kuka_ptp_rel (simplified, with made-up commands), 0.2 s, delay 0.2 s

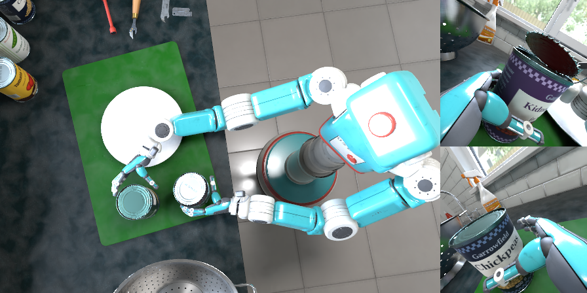R joints 65 27 13 41 68 -52 20, 542 -285 83, 56 81 -18, 82 -57 0, 63, tips 10 -19 74, 14 79 76, 3 80 77, -8 81 74, -19 78 60. L joints 59 -7 -52 70 29 -26 95, 435 -189 70, 3 -99 -14, -100 -3 0, 63, tips 10 19 75, 14 -80 76, 3 -80 77, -8 -81 74, -19 -78 60. Torso joints 379. Camera 427 -112 1010, -12 -12 -99, -73 69 0

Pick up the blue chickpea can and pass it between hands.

R: PTP_REL {A1 1.24, A2 -0.44, A3 -0.12, A4 -2.45, A5 0.26, A6 0.58, A7 -1.71}
L: PTP_REL {A1 -1.38, A2 -0.64, A3 -0.74, A4 2.27, A5 -4.14, A6 -1.48, A7 3.30}
L: SET_index({index_x 0.0, index_y -1.0, index_z -0.8})
